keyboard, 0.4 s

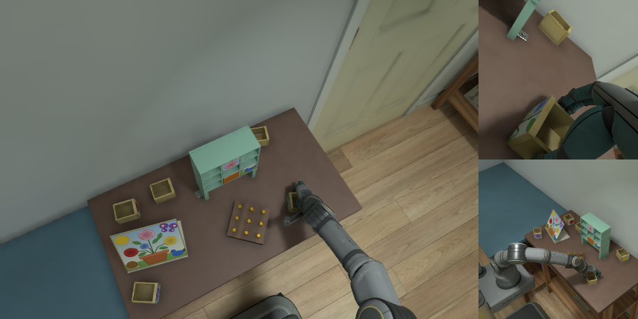R 209 1068 335, 0 100 0, -3 0 100, 59, tips 13 3 105, 20 75 106, 5 75 105. Base. Camera 1098, 2 91 41, 100 -2 0

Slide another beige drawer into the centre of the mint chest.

> a5 s1 l8 z2
